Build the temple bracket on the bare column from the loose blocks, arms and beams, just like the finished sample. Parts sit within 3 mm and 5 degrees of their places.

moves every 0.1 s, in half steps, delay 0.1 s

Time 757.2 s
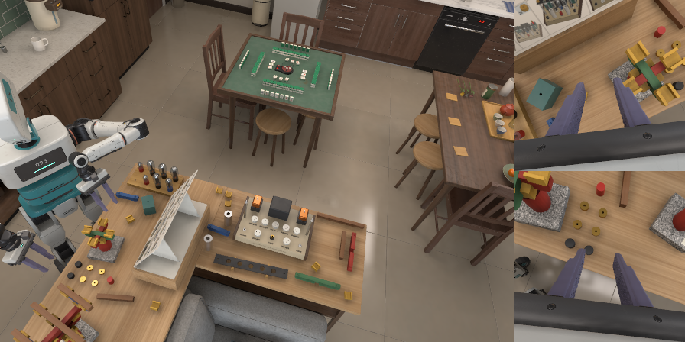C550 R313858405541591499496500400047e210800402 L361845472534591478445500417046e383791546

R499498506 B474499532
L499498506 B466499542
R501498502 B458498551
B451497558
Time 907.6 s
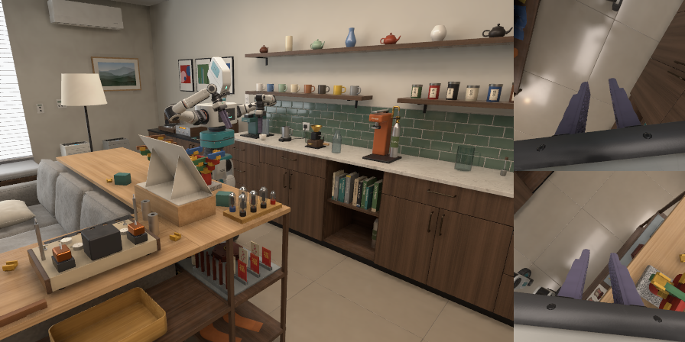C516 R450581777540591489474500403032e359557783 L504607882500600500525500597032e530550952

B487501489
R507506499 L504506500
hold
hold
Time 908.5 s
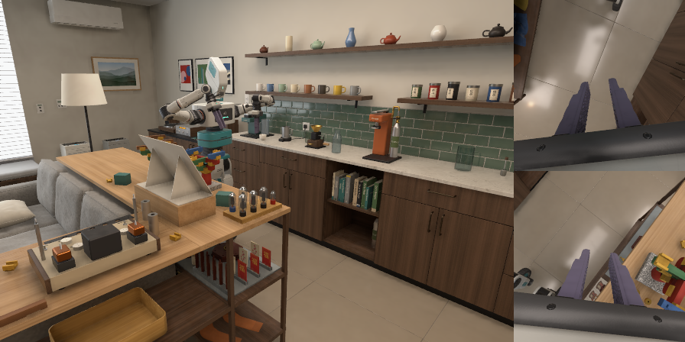C516 R446582779539591489472500404032e354557786 L501608883500600500527500596032e528551952

B484500495
B469500490
B455501485
B447501482
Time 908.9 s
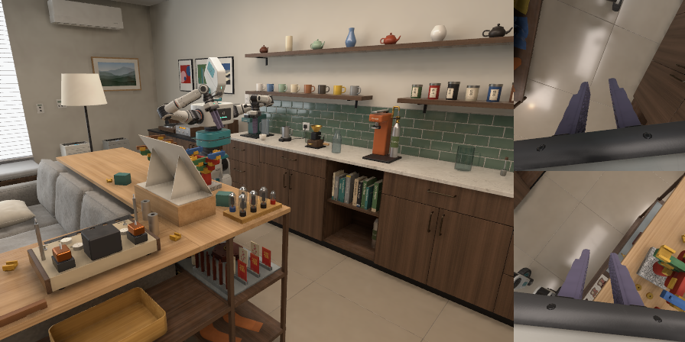C516 R436582783538592488470500404032e341557795 L493608886500600500529500596032e519551956

B445501482
B449501484
B458500486
B471500490
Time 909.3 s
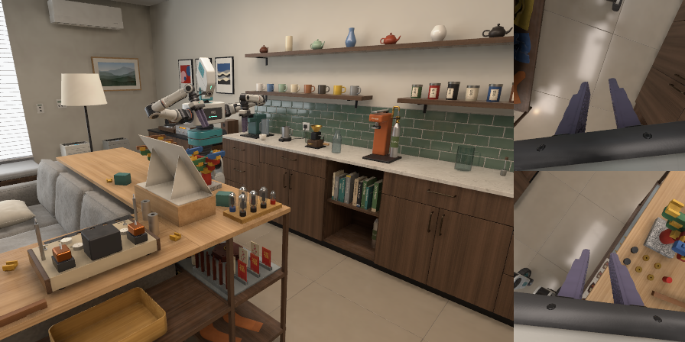C516 R410582797538591486465500406032e317557813 L473607897500600500534500594032e504551964

B486500495
hold
hold
hold
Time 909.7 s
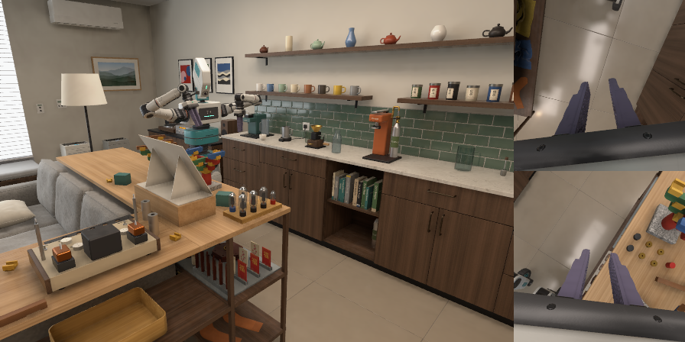C516 R404582801538591485464500407032e313557816 L468608899500600500536500593032e501551966

hold
hold
hold
R482498491498504499526
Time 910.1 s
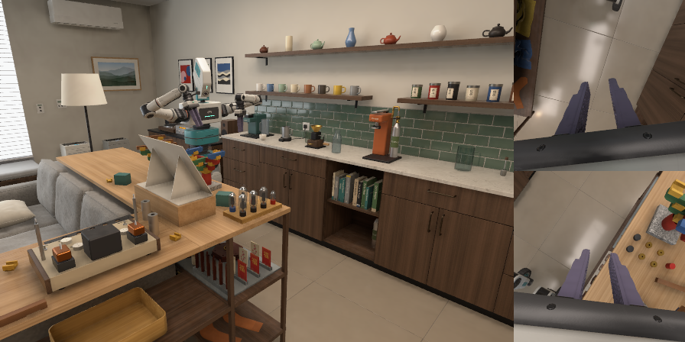C516 R404582800538591485464500407032e313557815 L468608899500600500536500593032e501551966

R460496482496510496500
R436496473493516492500
R415498465492522489500
R399498457491528487500
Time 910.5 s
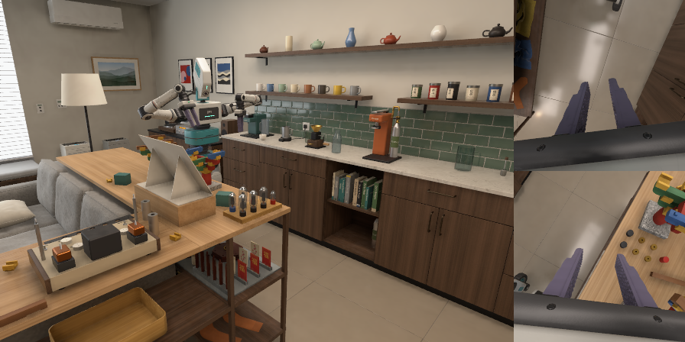C516 R393581796540589478455498411058e303565820 L468608899500600500536500593032e501551966

R390498452489532486500
R386498450491536487500
R386496450494538486500e456564548
R386496450495538484500e466564546
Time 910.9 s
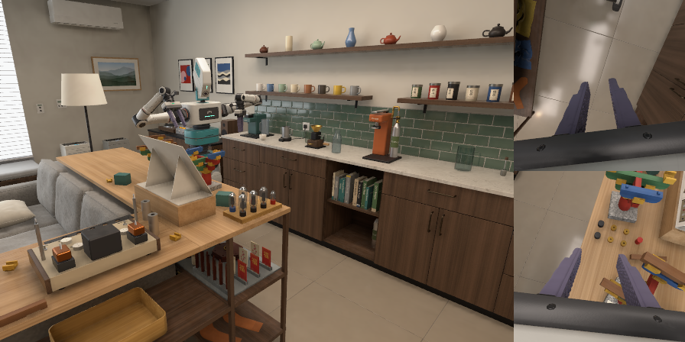C516 R369580785543582461434499425058e290581832 L468608899500600500536500593032e501551966

R386498450496540485500e475554541
R385498452500542487500e475536541
R384500454503542486500e473518545
R383500453503544486500e471506546
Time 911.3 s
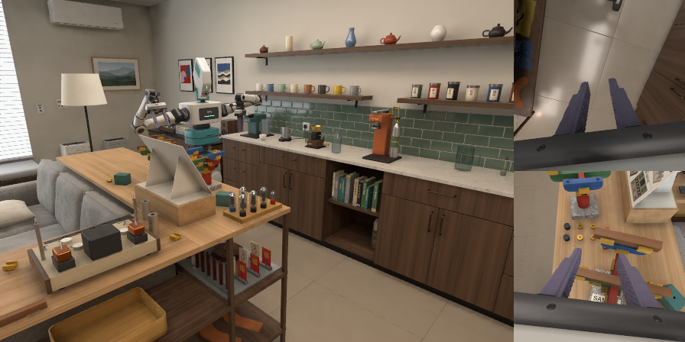C516 R343580774538576447415508449058e284590842 L468608899500600500536500593032e501551966

R383498453504544487500e473494540
R382498455506544487500e483492525
R382498455508544488500e494492508
R382500455510544489500e496482504
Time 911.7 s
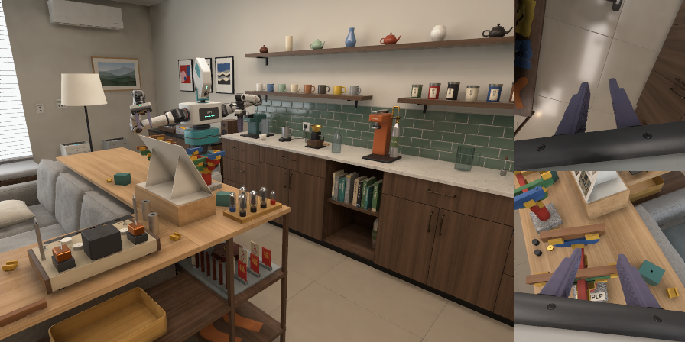C516 R316580764528575440404519480058e280588847 L468608899500600500536500593032e501551966

R382502455511546492500e496472500
R381504457512546495500e502470487
R383510457513544495500e510472476
R386528459513544495500e511476474
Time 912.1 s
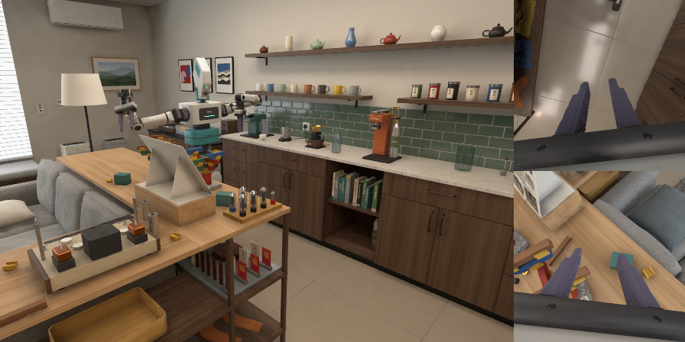C516 R289581755513579440405527515058e280582845 L468608899500600500536500593032e501551966

R393548463514544498500
R410572469515542501500
R431594477516542504500
R453610488515542505500e497510505
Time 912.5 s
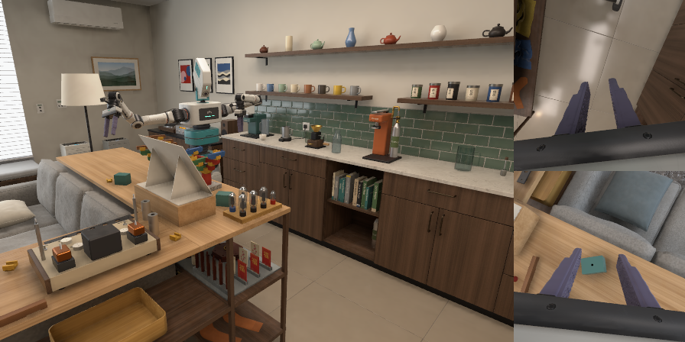C516 R268594748496586449416525548058e281579842 L468608899500600500536500593032e501551966

R473620496516540508500e498514508
R488622501515536510500e498510504
R493620505515534510500e503504495
R495614506513532509500e509502487
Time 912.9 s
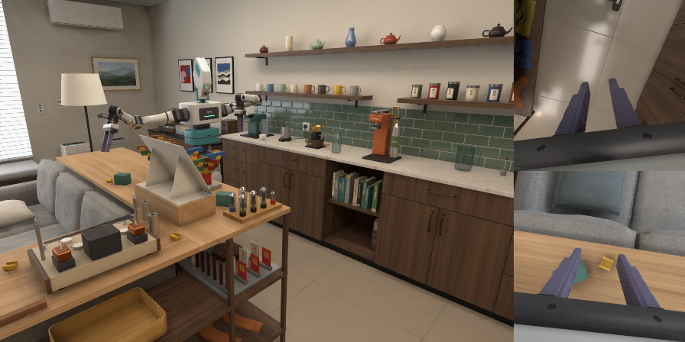C516 R262620747478591464433512573058e281581843 L468608899500600500536500593032e501551966

R496604507513528509500e513498482
R497584505510520507500e515496478
R498562504506514505500
R499540502503510504500
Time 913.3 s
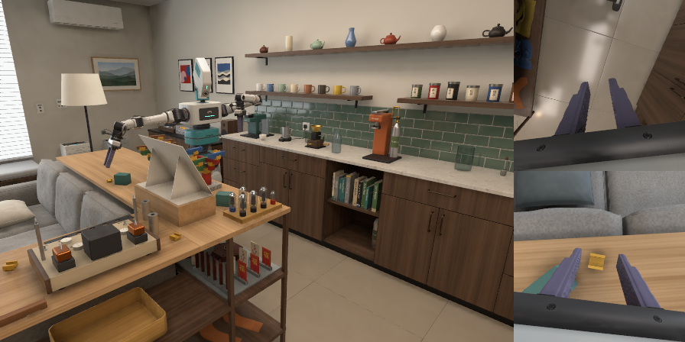C516 R261642748466591478448501585058e284581838 L468607899500600500536500593032e501550966

R499524502502506501500
hold
hold
hold
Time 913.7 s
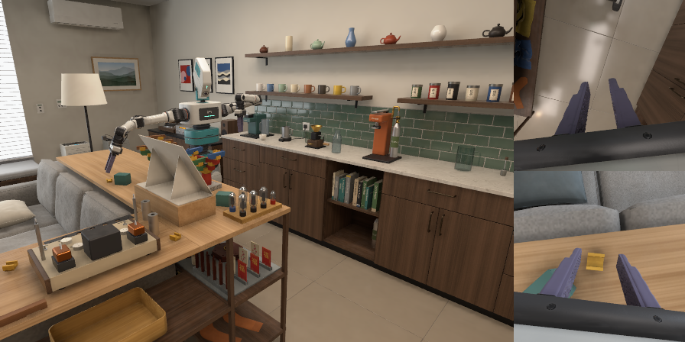C516 R260646748464591480451500587058e285580837 L468608899500600500536500593032e501551966

R500500500
hold
R501502498
hold
hold
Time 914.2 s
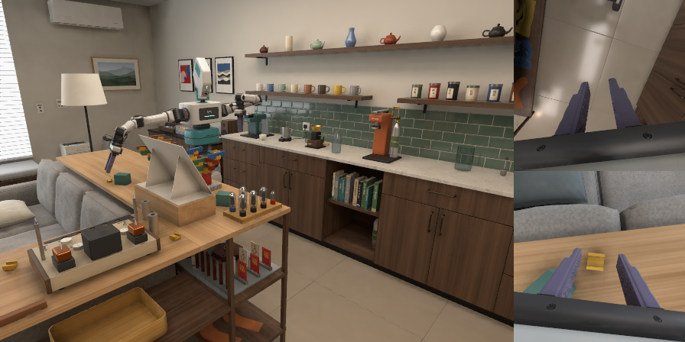C516 R261646748464591480451500587058e285580837 L468608899500600500536500593032e501551966

hold
R503512499500498500500
R504526500
R505542498500498500500
R504554497500496500500
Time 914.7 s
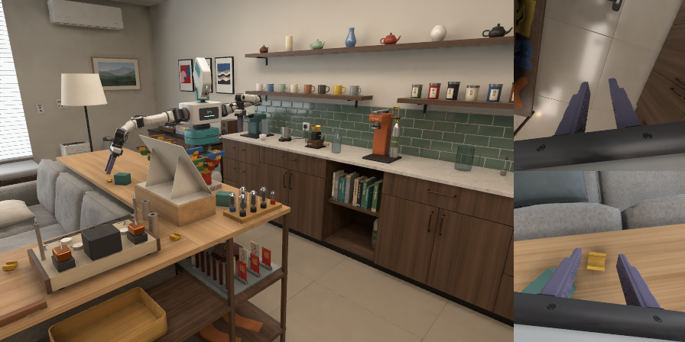C516 R261650748464591480450500587058e286580836 L468608899500600500536500593032e501551966

R503550499
R502538501
R500524500e504508497
R500514500
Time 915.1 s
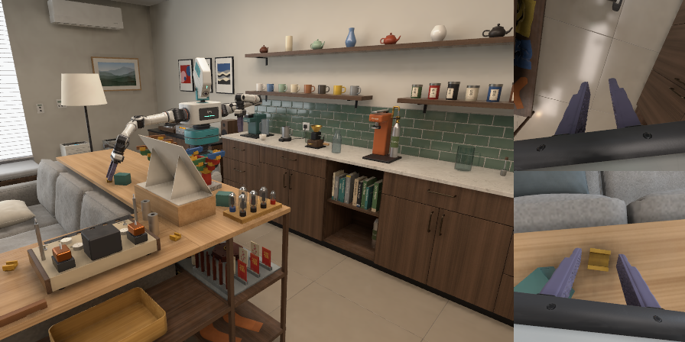C516 R262660748465591479449500586058e287580835 L468608899500600500536500593032e501551966

hold
hold
R500500500500500500463
hold
hold
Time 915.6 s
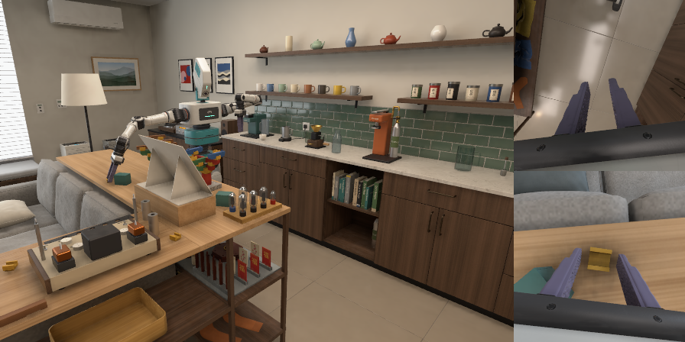C516 R262662748465591479449500586058e287581835 L468608899500600500536500593032e501551966

hold
hold
hold
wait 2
R500484500
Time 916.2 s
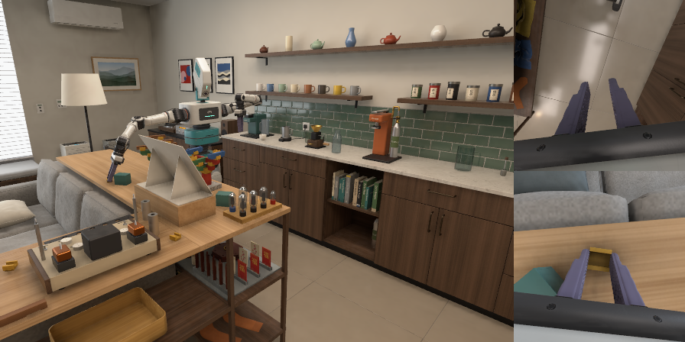C516 R262662748465591479449500586034e287581835 L468608899500600500536500593032e501551966

R500466500499500497500
R502442501499496493500
R503420499500490491500
R505398498500484487500
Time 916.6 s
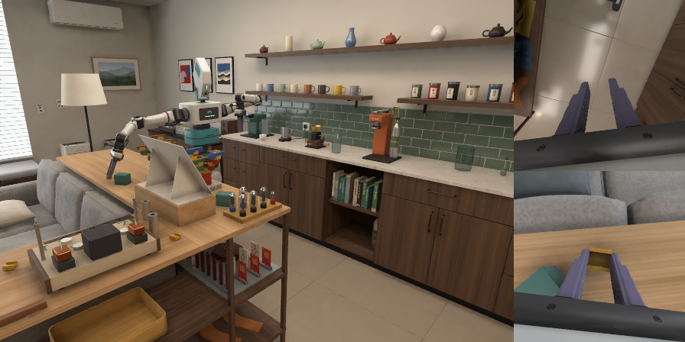C516 R262652748469592478447502585034e284581838 L468608899500600500536500593032e501551966

R508382497500482482500e497496505
R507376499498480481500e506496492
R510376498496478480500e512486481
R521378504495476482500e515482478
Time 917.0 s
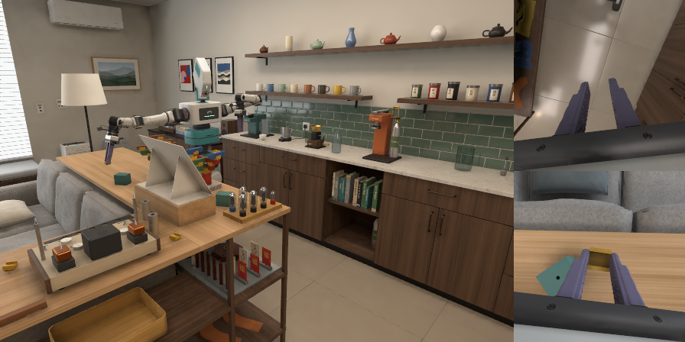C516 R263629748483595474437510577034e284580838 L468608899500600500536500593032e501550966

R539382512495476487500
R562396524495476488500
R583416535495474488500
R601442543492472489500
